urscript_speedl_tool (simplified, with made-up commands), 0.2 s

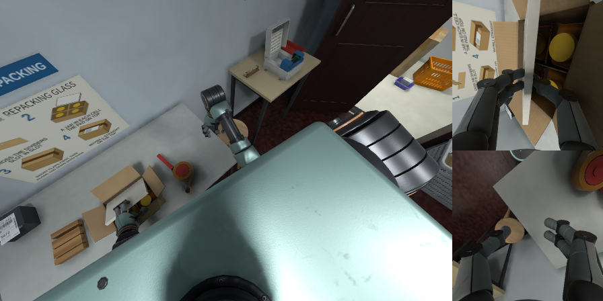R -50 634 408, -2 100 2, -98 -2 -22, 55, tips 0 -37 146, 12 35 146, -12 35 146. L -423 689 65, -54 60 59, 42 80 -43, 7, tips 0 13 145, 12 -12 146, -12 -12 146. Base. Camera 860, 0 90 44, 100 0 0

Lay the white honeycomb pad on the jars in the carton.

right: speedl(in_tool([0.000, 0.000, 0.000, 0.00, 0.00, 0.00]), a=5)
right: rq_move(144)
right: set_thumb([0.000, 0.000, 0.000])
right: set_index([0.000, 0.000, 0.000])
right: set_middle([0.000, 0.000, 0.000])
left: speedl(in_tool([-0.004, 0.040, 0.007, -0.53, 0.01, 0.03]), a=5)
left: rq_move(255)
left: set_thumb([0.000, 0.000, 0.000])
left: set_index([0.000, 0.000, 0.000])
left: set_middle([0.000, 0.000, 0.000])
set_base([0.000, 0.000, 0.00])
